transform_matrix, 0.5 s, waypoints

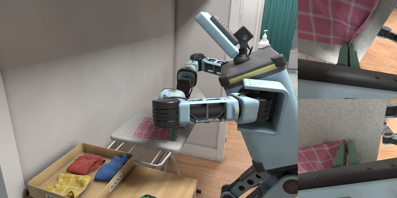R 394 -124 892, 6 1 -100, -100 -3 -6, 7. L 388 107 892, 6 0 -100, -100 -4 -6, 2. Base. Camera 179 1155 1466, 29 -90 -33, -95 -30 -1
right matrix: 0.028 -0.998 0.056 0.394 -1.000 -0.028 0.007 -0.124 -0.005 -0.057 -0.998 0.892; gripper: 0.007
left matrix: 0.042 -0.997 0.057 0.388 -0.999 -0.043 -0.004 0.107 0.006 -0.056 -0.998 0.892; gripper: 0.002
base: 0.000 0.000 0.000

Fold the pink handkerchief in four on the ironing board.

right matrix: 0.029 -0.998 0.057 0.406 -1.000 -0.028 0.008 -0.124 -0.007 -0.057 -0.998 0.910; gripper: 0.001
left matrix: 0.042 -0.998 0.047 0.400 -0.999 -0.042 -0.003 0.108 0.005 -0.047 -0.999 0.907; gripper: 0.005
